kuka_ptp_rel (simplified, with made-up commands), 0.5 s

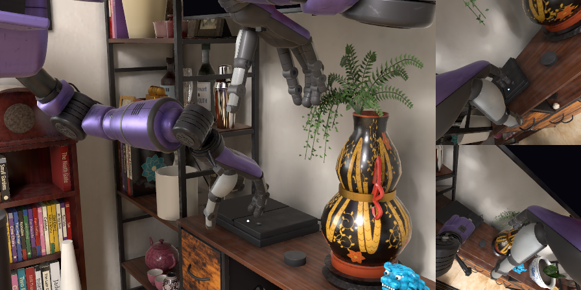R joints 82 36 -77 127 51 -98 84, 649 -137 447, 0 0 -100, 100 0 0, 168, tips 26 -18 216, 37 182 218, 7 183 219, -22 184 213, -49 181 180. L joints 43 16 -74 98 2 -96 64, 699 82 90, 4 29 -96, -100 0 -4, 129, tips 27 -4 218, 41 -159 219, 11 -160 219, -18 -71 116, -37 -68 105. Torso joints 679. Camera -89 -1060 594, 53 82 -21, 84 -54 -1

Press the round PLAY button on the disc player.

R: PTP_REL {A1 0.02, A2 0.02, A3 0.03, A4 -0.08, A5 0.05, A6 0.05, A7 -0.08}
L: PTP_REL {A1 -0.10, A2 3.67, A3 0.15, A4 12.19, A5 1.08, A6 -8.25, A7 0.62}
L: GRIP(129.1)
